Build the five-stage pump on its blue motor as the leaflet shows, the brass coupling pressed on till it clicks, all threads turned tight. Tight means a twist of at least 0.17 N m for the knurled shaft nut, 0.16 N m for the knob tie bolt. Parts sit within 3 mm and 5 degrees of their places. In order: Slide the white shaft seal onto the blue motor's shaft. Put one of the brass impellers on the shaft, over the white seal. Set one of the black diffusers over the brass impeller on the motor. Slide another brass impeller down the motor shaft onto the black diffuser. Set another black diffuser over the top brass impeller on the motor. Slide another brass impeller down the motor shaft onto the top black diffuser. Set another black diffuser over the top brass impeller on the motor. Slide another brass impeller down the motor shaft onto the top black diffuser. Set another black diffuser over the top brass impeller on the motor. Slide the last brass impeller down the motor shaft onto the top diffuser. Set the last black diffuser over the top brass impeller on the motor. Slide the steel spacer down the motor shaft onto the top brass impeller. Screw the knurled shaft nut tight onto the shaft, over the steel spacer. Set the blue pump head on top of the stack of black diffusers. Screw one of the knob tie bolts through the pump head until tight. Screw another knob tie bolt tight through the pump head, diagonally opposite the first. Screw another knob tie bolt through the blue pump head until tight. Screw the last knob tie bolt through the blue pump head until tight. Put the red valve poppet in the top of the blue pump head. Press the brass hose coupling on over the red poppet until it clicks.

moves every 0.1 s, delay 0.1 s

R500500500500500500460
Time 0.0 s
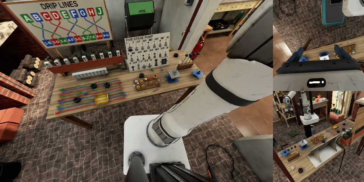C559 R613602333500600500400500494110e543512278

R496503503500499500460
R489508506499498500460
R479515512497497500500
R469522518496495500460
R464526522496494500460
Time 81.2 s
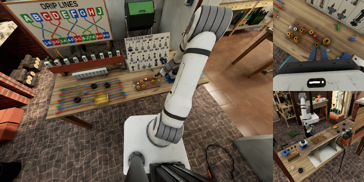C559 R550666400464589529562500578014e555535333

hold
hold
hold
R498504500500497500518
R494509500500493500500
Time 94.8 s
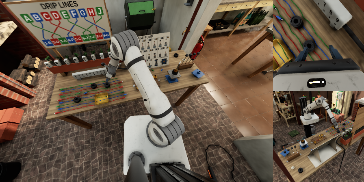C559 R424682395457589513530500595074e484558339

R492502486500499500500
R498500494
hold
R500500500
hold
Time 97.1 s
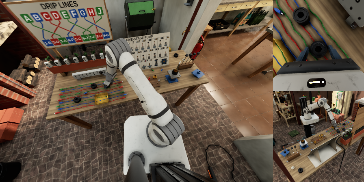C559 R421695388457589513529500596064e480564340

R500500500500500500495
hold
R500500499500500500495
hold
R500499500500500500495
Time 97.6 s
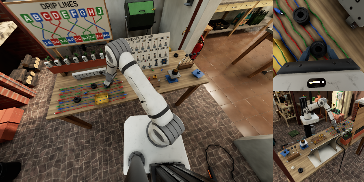C559 R421695388457589513529500596056e480564340

hold
R500496500
R500490500
R500486500
R500485500
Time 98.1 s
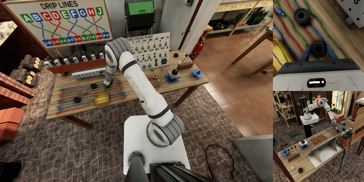C559 R421692388457589513529500596055e481562339

R500490499
R500495500
hold
hold
hold
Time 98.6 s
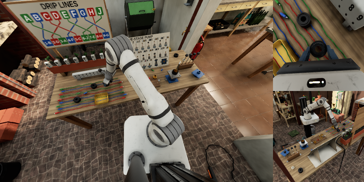C559 R421689388457589513529500596055e481560338

R507493501
R516487502500501500500
R530481503500502500500
R541478505500502500500
R547477506500503500500
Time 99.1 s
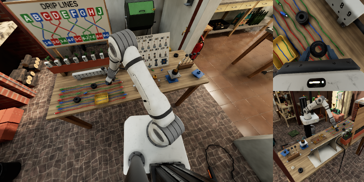C559 R433681390457589514531500595055e489552338

R549478506500503500500
R550478506500503500500
R550479507500503500500
R550479507500503500500
R550480506499503499500
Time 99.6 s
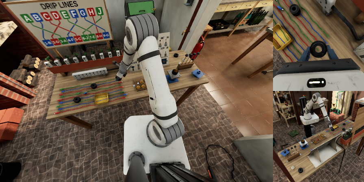C559 R457670393457589517536500593055e503542336

R551480506499503499500
R551481507500503500500
R551481507500503500500
R551481507500503499500
R550481507500503499500
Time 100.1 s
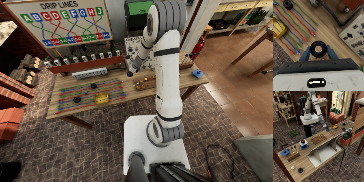C559 R488659398459589519542500591055e524532331

R551481507
R551482507500503500500
R551482507500503500500
R551482507500503500500
R551482507500503499500
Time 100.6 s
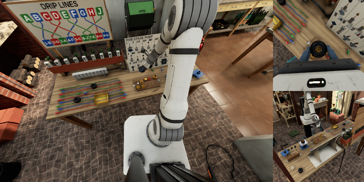C559 R516648402459589521547500588055e538527326

R551483507500503499500
R551483507500503500500
R552484508500503500500
R552484508500503500500
R551485507499503500500
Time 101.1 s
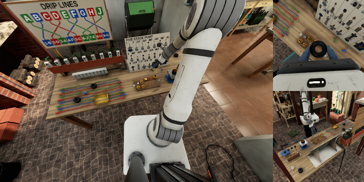C559 R544639406461589524552500586055e549527323

R552485507500503499500
R552486508500503499500
R552486507500503500500
R553488507500503500500
R553490507500503499500
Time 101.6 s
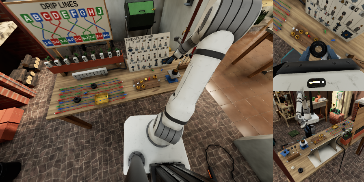C559 R573632410462589525556500583055e561530323

R551493508500503500500
R547497507500503500500
R535504505
R520509503
R508507502500501499500
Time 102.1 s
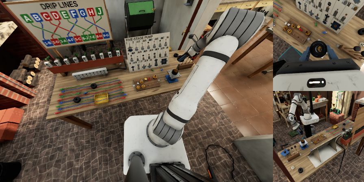C559 R594632414463589526559501581055e571537327

hold
hold
hold
hold
R500506499
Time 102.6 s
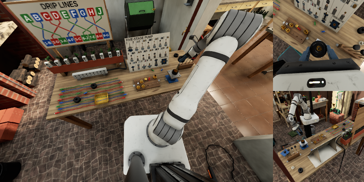C559 R595633414464589527560500580055e571537327

R500512499
R500517499
R500521500501500500500
R500529500
R500536500
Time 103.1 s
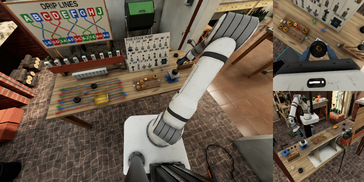C559 R595643414464589527560500580055e574541331

R500539500
R500537500
R500532499500500500500
R500526499
R500519499
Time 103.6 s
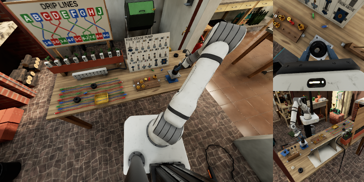C559 R594662413464589527560500580055e578549337

R500513500
R500507500
hold
hold
R500500500500500500511
hold
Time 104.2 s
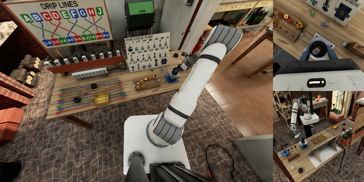C559 R595666413464589527560500580055e579551338

hold
hold
R500498500
R500491500
R500482502500499500500
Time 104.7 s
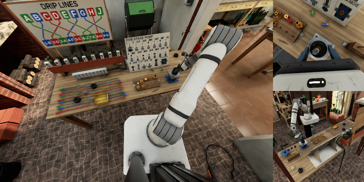C559 R594664413464589527560500580066e578550338

R500471506500496500500
R497463510500493500500
R484464513500492500500
R470470513500491500500
R458484510500491500500
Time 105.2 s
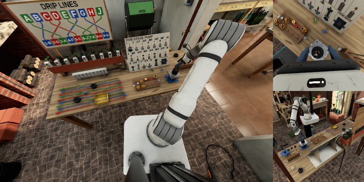C559 R588647419461589523550500587066e572545336

R452497507500491500500
R450507503500491501500
R451513501500491501500
R452517499500491500500
R452519497500491500500
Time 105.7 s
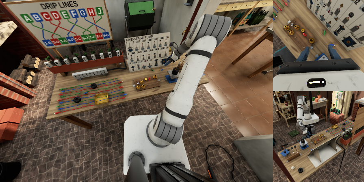C559 R561651420458589515534500594066e561543340

R453520496500491500500
R455522495500491500500
R455523493500491501500
R455524491500491501500
R457525490500491500500
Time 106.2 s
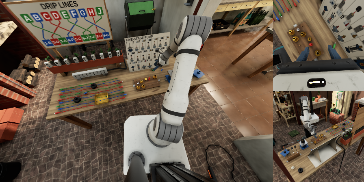C559 R536664417455589508517500598066e550546346

R458525488500491500500
R459525485500491500500
R460525481500491500500
R465523477500491500500
R472520474500492501500
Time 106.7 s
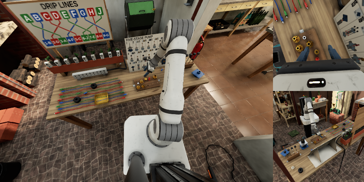C559 R514678407455589500500500600066e539550351

R484512476501494501500
R493506481500496500500
R499501489
hold
hold
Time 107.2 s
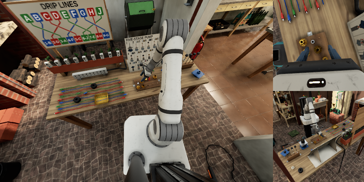C559 R510681399455589497494500600066e536550350

R500500500
R500501500500500500496
R500506498500499500500
R501512497
R501517497500498500496
R501519498
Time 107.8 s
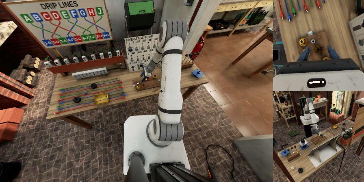C559 R510685398455589496493500600060e537553353

R501516499500499500496
R501511499
R500505500501500500496
hold
R500500500500500500496
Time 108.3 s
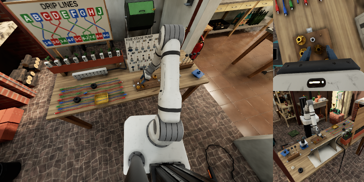C559 R510691398455589496491500600052e537557355

hold
R500500500500500500496
hold
R500500499500500500496
hold
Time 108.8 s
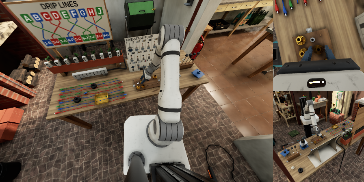C559 R510691398455589496491500600040e537557355

R500499500500500500496
hold
R500500500500500500496
hold
R500500500500500500496
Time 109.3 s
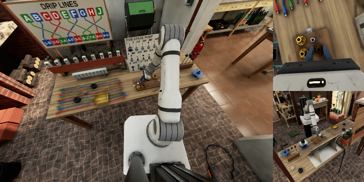C559 R510691398455589496491500600032e537557355

hold
R500500500500500500496
hold
R500500500500500500496
hold
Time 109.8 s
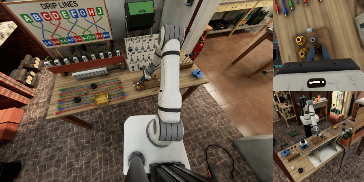C559 R510691398455589496491500600020e537557355

R500499500500500500496
hold
R500500500500500500496
hold
R500498500500500500496
R500492500
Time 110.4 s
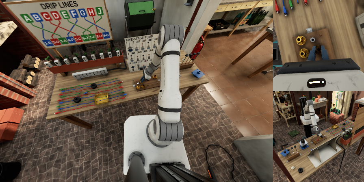C559 R510691398455589496491500600017e537557355

R500487500
R500485500
R500487499
R500493499
hold
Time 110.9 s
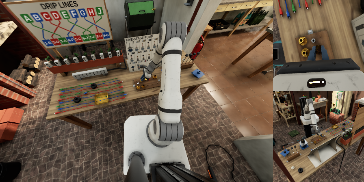C559 R510685398455589496491500600017e537552352

hold
R505492501500502500500
R511484502500504500500
R520476503500506500500
R528471505500508500500
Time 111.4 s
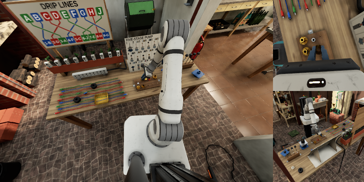C559 R514680399455589498495500600017e540548349

R534468506500509500500
R537467506500510500500
R538468507500510500500
R538469507500510500500
R539469507500510500500
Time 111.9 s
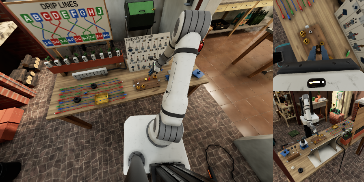C559 R533663402455589506513500599017e549538338

R540470507500510500500
R540471507500510500500
R541471508500509500500
R541471508500509500500
R542472508500510499500
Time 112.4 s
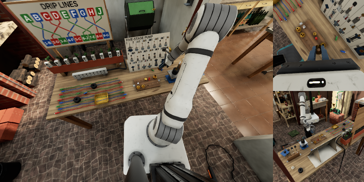C559 R553648406456589514530500595017e556534331

R542473507500510499500
R542474507500510500500
R544475508500510500500
R545478508500510500500
R543484508500510500500
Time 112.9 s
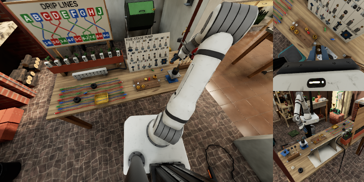C559 R579633411460589522549500587017e565533326

R540490507500509500500
R528500505500506500500
R515508503500504500500
R506508501
hold
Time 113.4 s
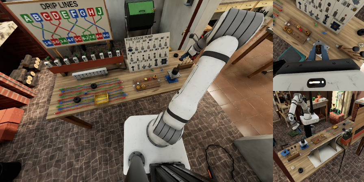C559 R594631414463589527559501581017e571537327

hold
hold
R499505500
R499511500
R499515500
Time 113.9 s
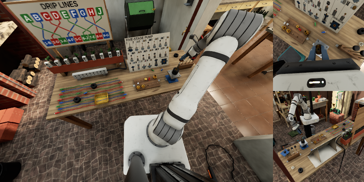C559 R594633414463589527559500581017e572538328

R500516500
R500517500
R500519500
R500525500
R500531500
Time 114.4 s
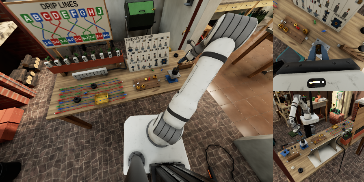C559 R594642414463589527559500581017e573540331

R500531499
R500528499
R500521500
R500513500
R500506500
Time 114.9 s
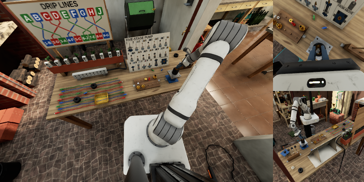C559 R594658414463589527559500581017e577547336

hold
hold
R500500500500500500540
R500500499500500499540
R500500499500500499540
R499500500500500500540
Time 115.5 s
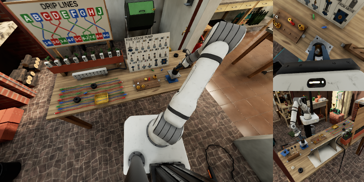C559 R594659414464589527559500581030e577547336

R500500500500500500540
hold
hold
hold
hold
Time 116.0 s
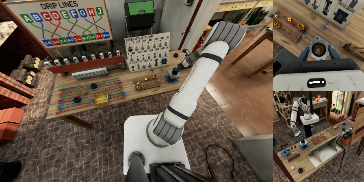C559 R594659414464589527559500581074e577547336

hold
R499495501
R499487502
R492480503500499500500
R479476504500498501500
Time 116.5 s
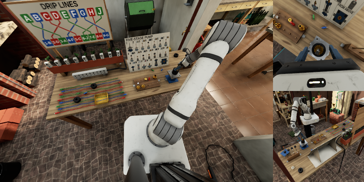C559 R593655414464589527559500581074e575545335

R465478503500497500500
R454485499500497500500
R449491495500497500500
R448496493500497500500
R448499492500497500500
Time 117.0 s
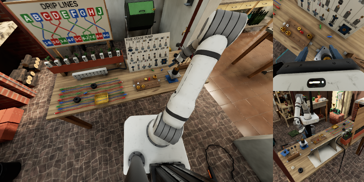C559 R571646414462589525555500584074e562536331

R448500492500497501500
R448501491500497501500
R448502490500497500500
R448503490500497500500
R448504490500496500500
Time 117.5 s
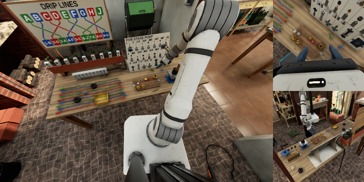C559 R543647409461589523550499586074e548530329

R449505490500496500500
R449505489500497501500
R449505488500497501500
R449505489500497500500
R449506489500497500500
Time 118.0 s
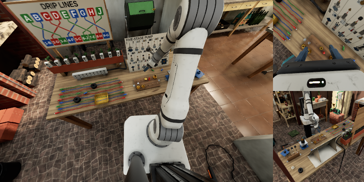C559 R514650403460589521545499589074e535529327

R449507488500497501500
R449507488500497501500
R449507488500497500500
R449507488500497500500
R450507488500497501500
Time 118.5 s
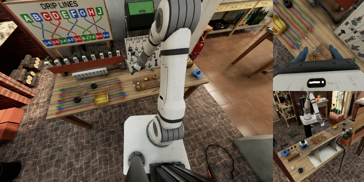C559 R486654396459589518540499592074e522529327

R450507488500497501500
R450508487500497500500
R449508487500497500500
R450508487500496500500
R450509487500496501500
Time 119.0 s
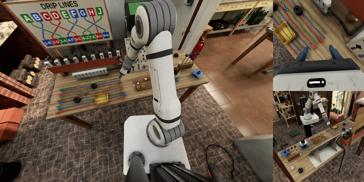C559 R459659389458589516534500594074e507533327

R450508487500497501500
R450509486500497500500
R450509486500497500500
R450509486500497501500
R450509486500497501500
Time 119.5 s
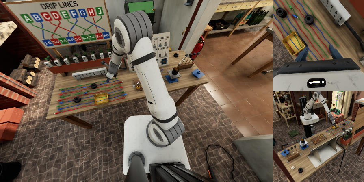C559 R431664381457589513529500596074e492540326

R450509485500497500500
R450509485500497500500
R451510485500497501500
R452511484500497501500
R451511484500497500500
